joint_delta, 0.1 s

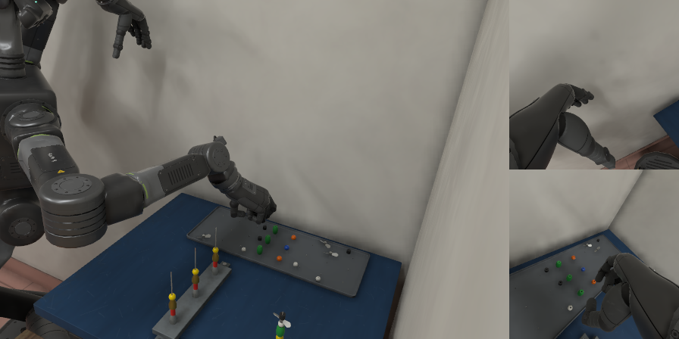R joints 98 92 -95 113 -117 58 -114, 453 -464 118, 11 20 -97, 85 -52 0, 17, tips 17 25 106, 17 70 107, 6 44 74, -10 40 66, -22 39 59. L joints 161 -11 -92 72 119 -115 105, 298 -96 469, 1 10 -99, -85 -52 -6, 96, tips 15 12 123, 21 -106 124, 4 -106 125, -13 -107 122, -28 -104 102. Torso joints 242. Base. Camera -30 -1172 693, 50 74 -45, 84 -54 6

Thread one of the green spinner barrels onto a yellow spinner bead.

R463405483433453472551501t500500500m500500500r500500499l500500500 B500500500
